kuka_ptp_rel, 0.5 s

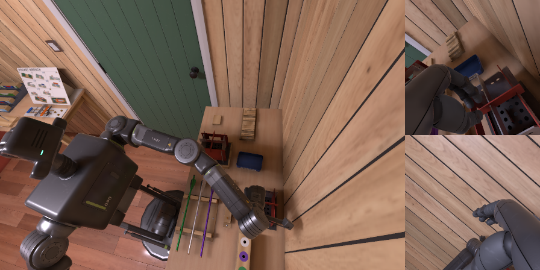R joints 16 42 13 130 85 -40 71, 411 -196 451, 17 98 11, 96 -19 19, 96, tips 15 -12 123, 21 106 124, 4 106 125, -13 107 122, -28 104 102. L joints 91 0 -108 35 73 -106 130, 605 167 154, 1 7 -100, 11 -99 -7, 8, tips 14 -35 125, 24 -58 125, 6 -58 125, -10 -43 56, -22 -41 51. Torso joints 353. Base. Camera 590 -54 981, -32 47 -82, 93 33 -17

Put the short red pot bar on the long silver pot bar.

L: PTP_REL {A1 5.77, A2 1.82, A3 3.91, A4 8.58, A5 1.41, A6 -7.69, A7 3.43}
L: GRIP(39.7)
L: SET_thumb({thumb_x 0.7, thumb_y 10.9, thumb_z 0.3})
L: SET_index({index_x 0.0, index_y -11.3, index_z 0.0})
L: SET_middle({middle_x 0.0, middle_y -11.9, middle_z 0.4})
L: SET_ring({ring_x 0.1, ring_y 2.3, ring_z 5.7})
L: SET_little({little_x 0.4, little_y 2.0, little_z 4.8})
